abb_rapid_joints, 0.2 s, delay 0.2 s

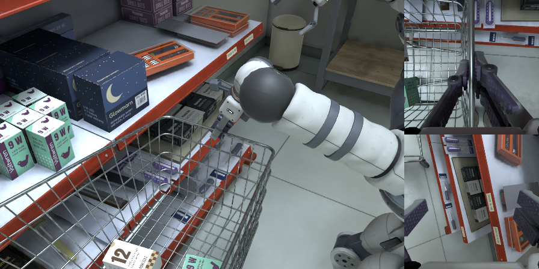R joints 138 83 94 106 106 75 -53, 449 -341 487, 59 36 -72, 81 -27 52, 120. L joints 138 18 61 104 85 64 86, 488 61 303, 43 3 -90, 0 -100 -3, 7. Torso joints 391. Camera 144 797 939, 37 -69 -62, -89 -47 0
T_ROB_R: MoveAbsJ [137.7,82.7,93.9,106.3,106.5,75.2,-53.2], vmax, fine, tool0;
T_ROB_R: g_MoveTo 120.0;
T_ROB_L: MoveAbsJ [137.6,18.5,61.3,103.9,84.9,64.1,85.5], vmax, fine, tool0;
T_ROB_L: g_MoveTo 7.5;
Set_torso [391.4];

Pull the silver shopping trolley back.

T_ROB_R: MoveAbsJ [137.7,82.7,93.9,106.4,106.4,75.3,-53.0], vmax, fine, tool0;
T_ROB_L: MoveAbsJ [139.6,30.3,57.0,106.7,83.8,63.0,76.2], vmax, fine, tool0;
T_ROB_L: g_MoveTo 0.0;
